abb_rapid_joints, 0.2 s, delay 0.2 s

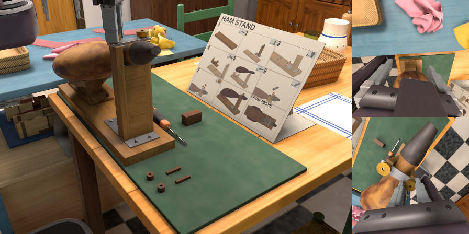R joints 4 -1 33 130 -1 18 -140, 287 -204 1085, 0 -1 -100, -68 -73 1, 28. L joints 28 19 35 112 0 15 48, 325 332 1017, 0 0 -100, 97 -24 0, 94. Torso joints 855. Base. Camera -22 -930 1310, 47 73 -50, 84 -55 -1
T_ROB_R: MoveAbsJ [3.6,-1.1,32.5,130.4,-0.9,18.2,-139.7], vmax, fine, tool0;
T_ROB_R: g_MoveTo 28.3;
T_ROB_L: MoveAbsJ [28.4,18.8,35.0,111.7,-0.3,14.6,47.7], vmax, fine, tool0;
T_ROB_L: g_MoveTo 93.7;
Set_torso [855.2];
Set_base [0.0,0.0,0.0];

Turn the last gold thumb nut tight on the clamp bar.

T_ROB_R: MoveAbsJ [3.5,-1.2,32.7,130.1,-0.3,18.8,-85.3], vmax, fine, tool0;
T_ROB_R: g_MoveTo 0.0;
T_ROB_L: MoveAbsJ [28.5,18.9,35.0,111.7,-0.3,14.6,47.6], vmax, fine, tool0;
